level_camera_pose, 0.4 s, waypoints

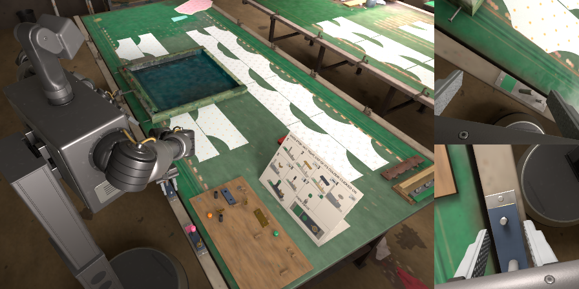R -230 1161 878, 14 96 -26, -88 0 -48, 45. L -463 1021 1230, 47 85 24, 71 -20 -67, 110. Base. Camera 1960, 0 70 71, 100 1 0
R442790470514596474412500452045 L384755557547585524571480433110 B500500500

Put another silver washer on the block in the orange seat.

R443780469514596475412500452045
